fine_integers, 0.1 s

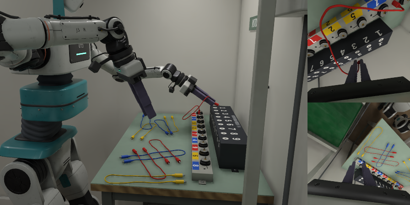R 438 -236 1031, 37 20 -91, -48 87 0, 26. L 670 341 939, 83 -4 -56, 21 94 25, 11. Base. Camera 551 -1053 1251, -12 97 -22, 99 12 1
43812,-23610,103115,-6789,26259,1486,2631,66951,34098,93924,3808,21368,1515,1108,0,0,0

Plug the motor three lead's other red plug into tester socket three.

43808,-23598,103116,-6793,26258,1485,2631,68153,34659,93160,1543,21288,619,0,-11,-3,0
